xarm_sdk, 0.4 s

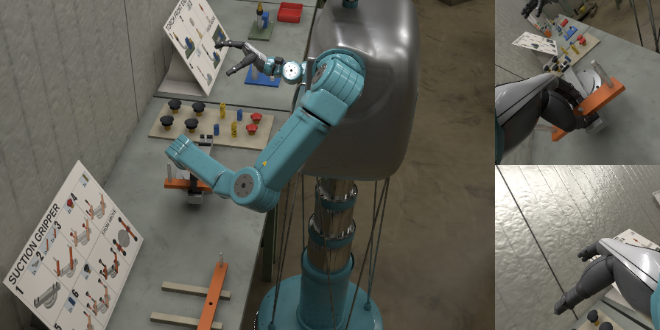R 402 -314 1100, 88 46 -9, 46 -81 38, 96, tips 15 -12 123, 21 106 124, 4 106 125. L 406 97 922, 0 0 -100, -11 99 0, 25, tips 15 -26 124, 24 -66 125, 6 -66 125. Base. Camera 20 1511 2167, 13 -77 -63, -99 -17 1
right.set_servo_cartesian([402.3, -314.4, 1099.9, 103.9, -67.2, 104.6])
right.set_gripper_position(850)
right.move_thumb(15.0, -12.0, 123.1)
right.move_index(21.2, 105.6, 124.3)
right.move_middle(4.0, 106.3, 125.3)
left.set_servo_cartesian([406.4, 96.5, 921.5, -179.8, 0.1, -173.7])
left.set_gripper_position(221)
left.move_thumb(14.8, -26.0, 123.9)
left.move_index(24.2, -65.6, 125.4)
left.move_middle(6.4, -66.2, 125.2)
base.move(0.0, 0.0, 0.0)

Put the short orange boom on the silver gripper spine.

left.set_servo_cartesian([406.5, 96.8, 921.7, -179.9, 0.1, -173.7])
left.set_gripper_position(252)
left.move_thumb(14.7, -23.9, 124.0)
left.move_index(24.0, -67.9, 125.5)
left.move_middle(6.6, -68.5, 125.5)
